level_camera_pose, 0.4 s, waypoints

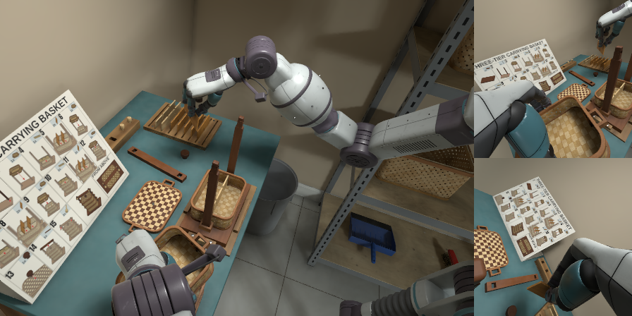R -39 579 771, -23 94 24, -95 -17 -25, 0, tips 21 45 154, 25 64 155, 9 56 79. L -56 610 304, 24 94 25, 73 0 -68, 119, tips 23 24 147, 30 -117 154, 6 -115 154. Base. Camera 795, 10 69 71, 99 -15 0
R490645443477594524405483475000t500500500i500500500m500500500 L486652326524594525573500432119t500500500i500500500m500500500 B500500500

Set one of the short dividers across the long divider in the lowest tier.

R498645410470595512424484436000t502512497i500496498 L486652326524594525573500432105t498495501i501501500m500513499
